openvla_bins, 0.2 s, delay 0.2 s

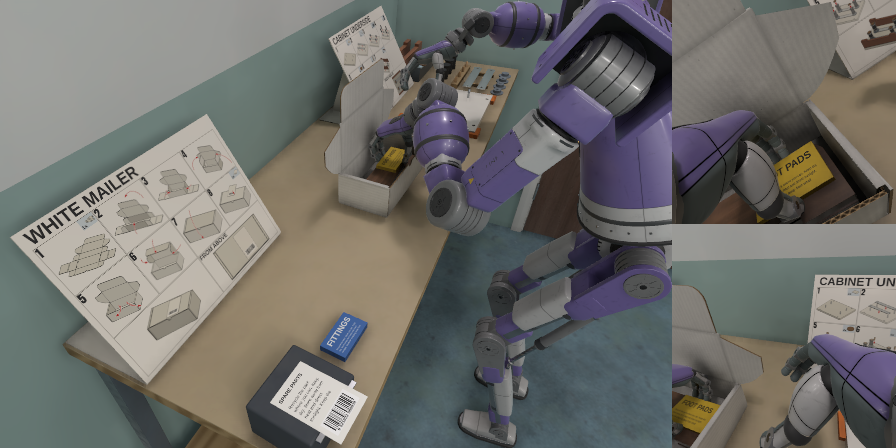R 234 -383 1228, -25 96 12, -90 -28 35, 73, tips 15 3 124, 21 91 125, 4 91 125, -13 91 122. L 150 -181 1163, 4 73 68, 88 29 -37, 49, tips 15 -12 124, 21 -76 125, 4 -77 126, -13 -77 121. Base. Camera 1455, -1 -77 -63

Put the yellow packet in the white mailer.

128 128 128 128 128 128 193 128 128 128 128 128 128 128 128 128 128 128 128 128 128 128 128 128 128 152 128 139 129 128 121 129 128 122 128 128 123 128 128 128 128
